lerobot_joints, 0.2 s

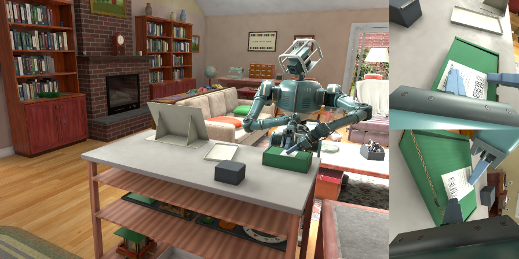R joints 52 9 -75 109 5 -102 -13, 475 21 88, 75 -4 -66, 66 -3 75, 0. L joints 84 33 -100 74 131 -45 -62, 567 46 91, 9 -73 -68, -99 -13 0, 0. Torso joints 358. Base. Camera 2139 258 608, -86 -43 -26, -45 89 2
{"right_j1.pos": 51.8, "right_j2.pos": 9.4, "right_j3.pos": -74.9, "right_j4.pos": 108.6, "right_j5.pos": 4.8, "right_j6.pos": -102.4, "right_j7.pos": -12.6, "right_grip.pos": 0, "left_j1.pos": 84.3, "left_j2.pos": 32.5, "left_j3.pos": -100.0, "left_j4.pos": 74.3, "left_j5.pos": 131.4, "left_j6.pos": -45.1, "left_j7.pos": -62.4, "left_grip.pos": 0, "t1.pos": 357.9, "forward.pos": 0.0, "left.pos": 0.0, "turn_left.pos": 0.0}

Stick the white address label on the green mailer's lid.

{"right_j1.pos": 51.6, "right_j2.pos": 9.2, "right_j3.pos": -74.9, "right_j4.pos": 108.6, "right_j5.pos": 5.4, "right_j6.pos": -102.7, "right_j7.pos": -12.7, "right_grip.pos": 0, "left_j1.pos": 84.0, "left_j2.pos": 32.0, "left_j3.pos": -100.6, "left_j4.pos": 73.6, "left_j5.pos": 131.0, "left_j6.pos": -45.4, "left_j7.pos": -62.4, "left_grip.pos": 0, "t1.pos": 357.2, "forward.pos": 0.0, "left.pos": 0.0, "turn_left.pos": 0.0}
